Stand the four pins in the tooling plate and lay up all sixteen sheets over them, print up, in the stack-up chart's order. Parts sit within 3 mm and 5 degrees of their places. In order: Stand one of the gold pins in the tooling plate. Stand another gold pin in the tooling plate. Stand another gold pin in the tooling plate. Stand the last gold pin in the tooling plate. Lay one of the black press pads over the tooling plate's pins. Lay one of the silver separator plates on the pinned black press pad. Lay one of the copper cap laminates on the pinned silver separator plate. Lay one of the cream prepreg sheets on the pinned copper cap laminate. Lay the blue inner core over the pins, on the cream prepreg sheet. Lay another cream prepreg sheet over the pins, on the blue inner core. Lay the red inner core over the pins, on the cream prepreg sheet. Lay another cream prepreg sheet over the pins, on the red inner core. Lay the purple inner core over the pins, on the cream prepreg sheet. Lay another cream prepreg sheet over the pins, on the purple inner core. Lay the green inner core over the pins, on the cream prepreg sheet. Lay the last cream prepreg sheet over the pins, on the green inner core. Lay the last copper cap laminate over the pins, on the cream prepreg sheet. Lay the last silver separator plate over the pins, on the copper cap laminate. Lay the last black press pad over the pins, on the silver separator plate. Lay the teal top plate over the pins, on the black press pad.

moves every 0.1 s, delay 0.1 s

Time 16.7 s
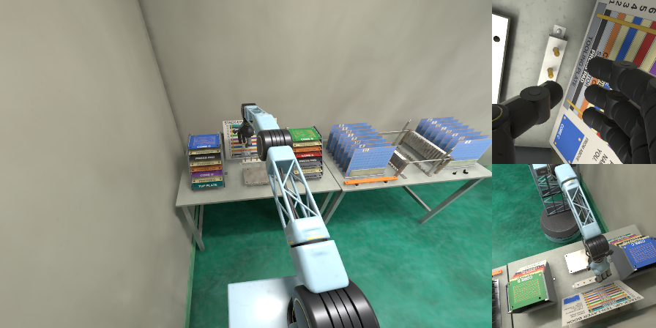C544 R498693507493598518462481591022t500476676i530521678m500521678r470521678e526604383 E494543

R501524500e500524500
R500524500e500524500
R500523499e500524500
R500520499e500523500
R500515500e500520500
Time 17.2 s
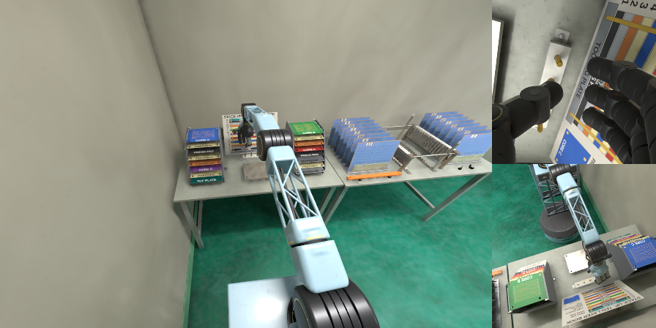C544 R498692507493598518462481591022t500476676i530521678m500521678r470521678e526604383 E494543

R500510500e500513501
R500505500e499506501
hold
hold
hold
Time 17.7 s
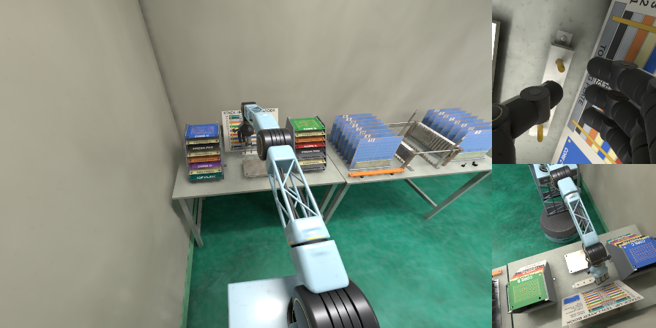C544 R498691507493598518462481591022t500476676i530521678m500521678r470521678e526603383 E494543

hold
R500501499
R500506498
R501513497500501500500
R501521495499501500500
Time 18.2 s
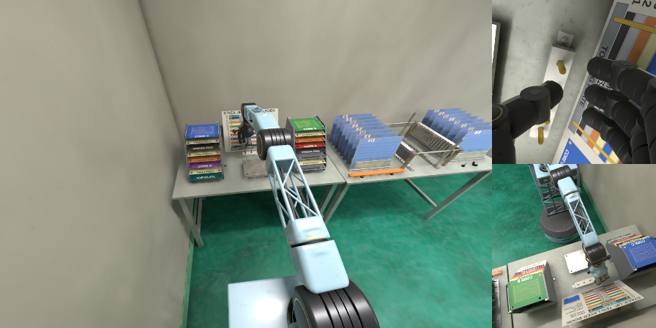C544 R498693506493598518462481591022t500476676i530521678m500521678r470521678e526603383 E494543

R501526494
R500525496
R500521497500500501500t500501500i500499500m500499500r500499500
R500516499t500504500i500496500m500496500r500496500
R501512500
